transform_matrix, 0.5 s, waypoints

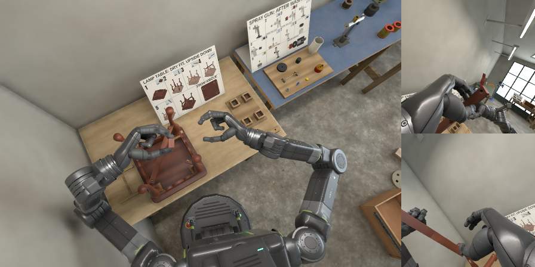R 423 28 513, -6 98 -17, 96 10 25, 40, tips 15 19 124, 24 74 126, 6 74 125, -10 40 66, -21 40 59. L 368 138 625, -9 -95 -30, -94 18 -29, 16, tips 16 -31 124, 24 -63 125, 5 -62 125, -10 -43 56, -22 -42 51. Base. Camera 199 80 1181, 31 -5 -95, -17 -99 0
right matrix: -0.268 0.962 -0.060 0.423 0.145 0.102 0.984 0.028 0.952 0.255 -0.167 0.513; gripper: 0.040; thumb: 0.015 0.019 0.124; index: 0.024 0.074 0.126; middle: 0.006 0.074 0.125; ring: -0.010 0.040 0.066; little: -0.021 0.040 0.059
left matrix: -0.334 -0.938 -0.090 0.368 -0.251 0.180 -0.951 0.138 0.909 -0.295 -0.296 0.625; gripper: 0.016; thumb: 0.016 -0.031 0.124; index: 0.024 -0.063 0.125; middle: 0.005 -0.062 0.125; ring: -0.010 -0.043 0.056; little: -0.022 -0.042 0.051
base: 0.000 0.000 0.000

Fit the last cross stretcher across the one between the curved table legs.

right matrix: -0.268 0.962 -0.060 0.423 0.146 0.102 0.984 0.028 0.952 0.255 -0.167 0.513; index: 0.024 0.074 0.125
left matrix: -0.237 -0.970 0.050 0.382 -0.060 -0.037 -0.998 0.128 0.970 -0.239 -0.049 0.630; gripper: 0.001; thumb: 0.018 -0.058 0.114; index: 0.022 -0.048 0.120; middle: 0.006 -0.048 0.119; ring: -0.011 -0.043 0.055
